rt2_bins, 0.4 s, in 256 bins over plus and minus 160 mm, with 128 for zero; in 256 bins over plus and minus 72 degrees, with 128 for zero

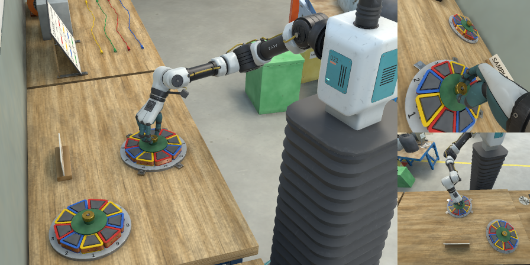R 436 -485 65, 0 0 -100, 92 38 0, 28, tips 14 25 124, 24 68 126, 6 68 125, -10 40 62, -21 39 56. Base. Camera 1057 851 1093, -43 -70 -57, -85 52 0

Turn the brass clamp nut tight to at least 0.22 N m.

0 128 128 128 128 128 79 221 129 131 127 128 126 127 127 126 127 128 128 126 128 128 126 128 128 128
